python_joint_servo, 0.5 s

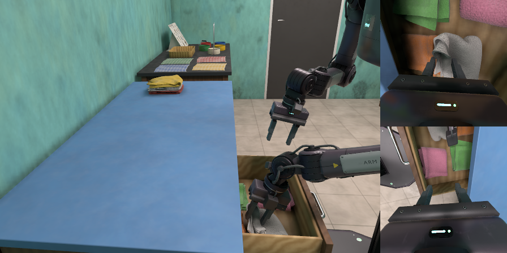R joints -1 21 -52 117 18 -92 -53, 349 -40 841, 24 0 -97, 97 -1 24, 57. L joints -4 17 -30 83 -2 -52 -54, 436 148 660, 36 -1 -93, -93 1 -36, 40. Torso joints 784. Base. Camera 534 850 1285, 12 -91 -41, -99 -11 -4
right.servo_j([-0.016, 0.369, -0.908, 2.049, 0.315, -1.606, -0.917])
right.gripper.move(0.057)
left.servo_j([-0.078, 0.301, -0.532, 1.447, -0.033, -0.910, -0.947])
left.gripper.move(0.040)
torso.move(0.784)
base.move(0.000, 0.000, 0.000)

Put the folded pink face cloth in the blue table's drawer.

left.servo_j([-0.075, 0.347, -0.649, 1.423, 0.166, -0.725, -0.975])
